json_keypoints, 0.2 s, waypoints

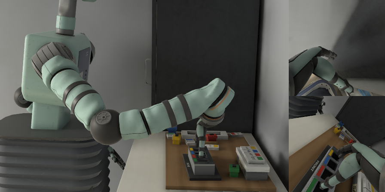R 500 -303 920, -10 -2 -100, -1 100 -2, 81, tips 13 -10 103, 18 90 104, 4 80 106. L 200 215 674, 63 -58 -52, -28 -79 54, 81, tips 13 10 103, 18 -89 104, 3 -89 105. Base. Camera 418 -1433 1301, -7 98 -20, 100 7 0
{"right": {"points": [511.6, -300.6, 1039.4, 500.4, -353.0, 920.8, 499.7, -252.4, 919.1], "thumb": [13.2, -9.9, 102.9], "index": [18.1, 89.7, 103.8], "middle": [3.7, 79.7, 105.8]}, "left": {"points": [124.0, 284.2, 735.6, 185.5, 174.9, 700.9, 214.1, 254.6, 646.4], "thumb": [12.7, 10.3, 103.3], "index": [17.8, -89.0, 104.3], "middle": [3.4, -89.5, 105.3]}, "base": [0.0, 0.0, 0.000]}

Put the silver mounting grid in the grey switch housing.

{"right": {"points": [511.1, -295.0, 1045.5, 499.7, -339.6, 927.0, 498.9, -255.3, 925.3], "thumb": [12.2, 1.1, 104.9], "index": [18.1, 74.7, 105.8], "middle": [3.7, 76.8, 105.8]}, "left": {"points": [124.2, 284.7, 735.1, 185.7, 175.4, 700.6, 214.4, 255.0, 646.1]}, "base": [-0.1, 0.0, 0.000]}
